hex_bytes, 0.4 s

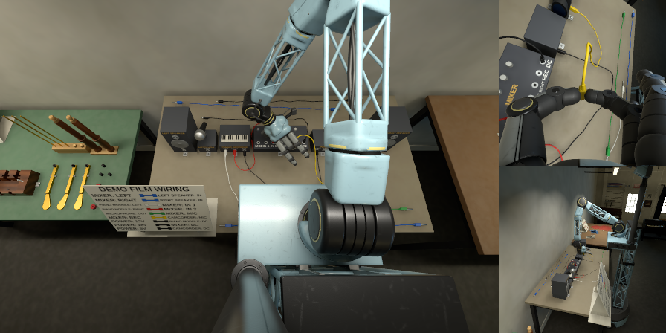R 192 888 458, 64 75 -18, 15 -35 -92, 5, tips 0 -15 158, 30 95 176, 0 13 160, -30 95 176. Base. Head 0 69. Camera 1113, 0 93 36, 100 0 0

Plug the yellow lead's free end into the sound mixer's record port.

9DE640873A69ABD7A5FFF800800800800800800800800800800800800800800800800800
